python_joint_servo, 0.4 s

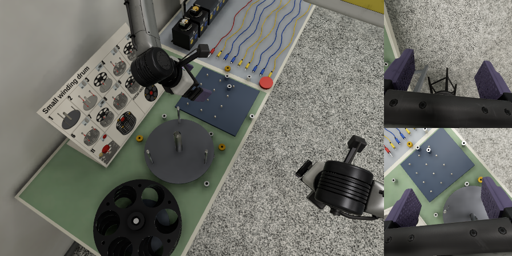R joints 1 66 -35 120 91 -91 68, 211 -319 295, -58 33 -74, 50 87 0, 94. L joints 49 28 -82 112 72 -100 68, 317 83 292, -36 10 -93, 26 97 0, 94. Torso joints 613. Base. Camera 602 -91 880, -39 -24 -89, -51 86 -1
right.servo_j([0.011, 1.156, -0.614, 2.095, 1.584, -1.580, 1.184])
right.gripper.move(0.094)
left.servo_j([0.850, 0.492, -1.439, 1.950, 1.252, -1.743, 1.181])
left.gripper.move(0.094)
torso.move(0.613)
base.move(0.000, 0.000, 0.000)

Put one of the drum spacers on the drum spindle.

right.servo_j([0.013, 1.156, -0.614, 2.093, 1.585, -1.581, 1.183])
left.servo_j([0.851, 0.490, -1.438, 1.948, 1.253, -1.744, 1.180])
base.move(0.036, 0.001, -0.139)
